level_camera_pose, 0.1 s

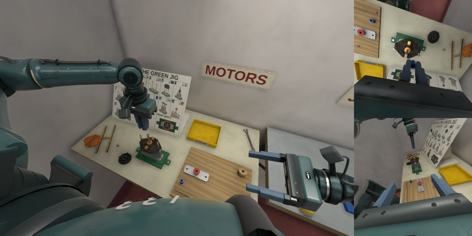R 204 355 167, -87 31 39, 42 0 91, 92. L -126 374 346, -1 100 -1, -93 0 37, 13. Base. Head 24 44. Camera 554, 0 69 72, 100 0 0
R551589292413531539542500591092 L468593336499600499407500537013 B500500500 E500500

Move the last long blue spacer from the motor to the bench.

L476596337499600499406500534000
